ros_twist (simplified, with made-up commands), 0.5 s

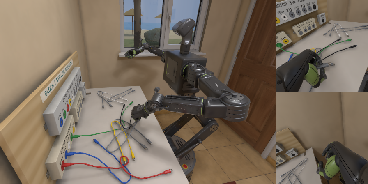R 347 -438 260, 52 63 -58, 77 -63 0, 9, tips 18 29 106, 18 64 108, 6 43 75, -10 40 66, -21 39 59. L 366 240 66, -20 -34 -92, -89 45 3, 1, tips 18 -35 105, 19 -57 107, 7 -45 62, -10 -42 56, -22 -42 51. Base. Camera 526 892 574, -19 -87 -45, -98 20 3

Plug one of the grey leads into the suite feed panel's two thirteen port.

right_twist: {linear: {x: 0.000, y: 0.000, z: 0.000}, angular: {x: 0.00, y: 0.00, z: 0.00}}
right_gripper: {position: 0.010}
right_thumb: {thumb_x: 0.000, thumb_y: 0.000, thumb_z: 0.000}
right_index: {index_x: 0.000, index_y: 0.000, index_z: 0.000}
right_middle: {middle_x: 0.000, middle_y: 0.000, middle_z: 0.000}
right_ring: {ring_x: 0.000, ring_y: 0.000, ring_z: 0.000}
right_little: {little_x: 0.000, little_y: 0.000, little_z: 0.000}
left_twist: {linear: {x: 0.113, y: -0.031, z: 0.049}, angular: {x: -0.04, y: 0.10, z: 1.02}}
left_gripper: {position: 0.000}
left_thumb: {thumb_x: -0.001, thumb_y: -0.002, thumb_z: 0.000}
left_index: {index_x: 0.000, index_y: 0.004, index_z: -0.003}
left_middle: {middle_x: 0.000, middle_y: 0.000, middle_z: 0.000}
left_ring: {ring_x: 0.000, ring_y: 0.000, ring_z: 0.000}
left_little: {little_x: 0.000, little_y: 0.000, little_z: 0.000}
cmd_vel: {linear: {x: 0.000, y: 0.000}, angular: {z: 0.000}}
